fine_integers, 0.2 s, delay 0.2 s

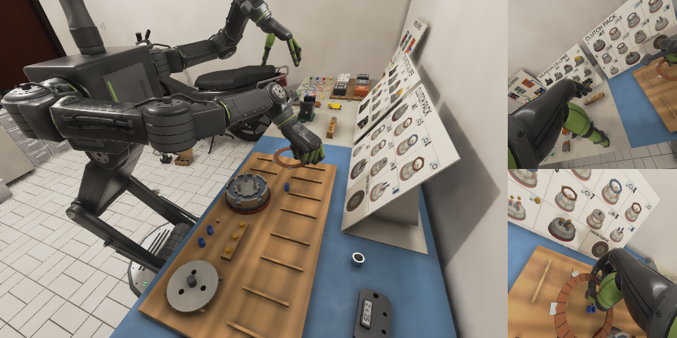R 621 9 94, 5 -1 -100, 92 -38 5, 1, tips 17 35 106, 19 56 108, 6 45 62, -11 42 56, -22 42 51. L 495 293 317, 0 0 -100, -100 0 0, 96, tips 15 12 123, 21 -106 124, 4 -106 125, -13 -107 122, -28 -104 102. Base. Camera 624 -566 505, -23 77 -60, 97 24 -7
62126,896,9397,25811,17225,538,94,1689,3481,10558,1906,5623,10780,626,4527,6244,-1051,4245,5590,-2220,4206,5088,49540,29289,31681,22197,-22198,-9,9600,1509,1199,12309,2108,-10565,12424,399,-10619,12530,-1253,-10690,12154,-2813,-10437,10222,0,0,0

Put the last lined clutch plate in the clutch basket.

58087,-2739,11270,27854,13082,589,0,1994,5231,9464,2213,3827,9591,629,4445,6300,-1072,4268,5576,-2179,4205,5074,49540,29288,31690,22213,-22207,-15,9600,1509,1199,12309,2108,-10565,12424,399,-10619,12530,-1253,-10690,12154,-2813,-10437,10222,1,5,1
